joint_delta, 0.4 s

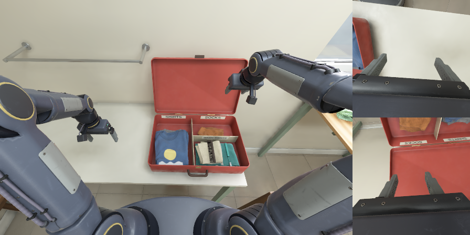R joints -18 14 -16 93 -22 46 9, 548 -257 402, 49 0 -87, 1 100 0, 60. L joints -14 23 -37 107 -7 48 -16, 412 340 231, 0 0 -100, 1 100 0, 108. Torso joints 592. Base. Head 0 50. Camera 50 0 821, 64 0 -77, 0 -100 0

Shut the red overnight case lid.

R441563511396465502578507 B500500500 E499500
